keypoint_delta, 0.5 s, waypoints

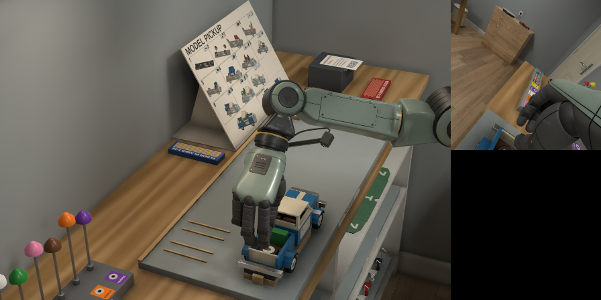R 59 820 1098, -3 100 -8, -43 -9 -90, 13, tips 20 40 149, 31 72 150, 8 72 149, -13 48 80. Camera 937, -1 50 87, 100 2 0

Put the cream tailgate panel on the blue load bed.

R539464520528501521471500498t500485500i500515500m500515500r500500500
